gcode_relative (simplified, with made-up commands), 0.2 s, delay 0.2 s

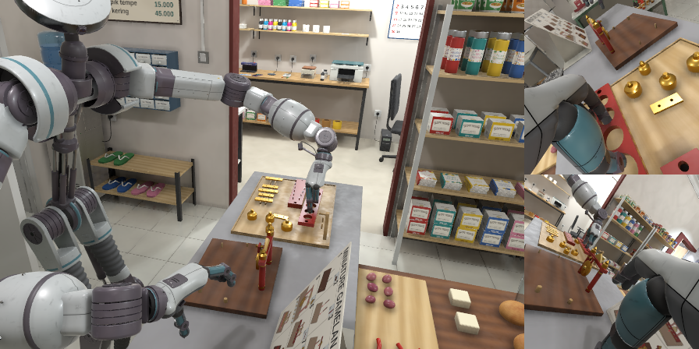R 620 -355 994, 22 43 -87, 37 79 49, 119, tips 21 -14 152, 30 130 154, 6 130 154. L 760 320 929, 0 0 -100, -3 100 0, 31, tips 21 -23 153, 21 -93 155, 9 -55 79. Base. Camera 909 -969 1620, -24 88 -41, 96 28 4

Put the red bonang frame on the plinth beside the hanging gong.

T2 G91 G1 X-3.6 Y-9.1 Z44.4 A-0.3 B0.3 C0.5 S15.2
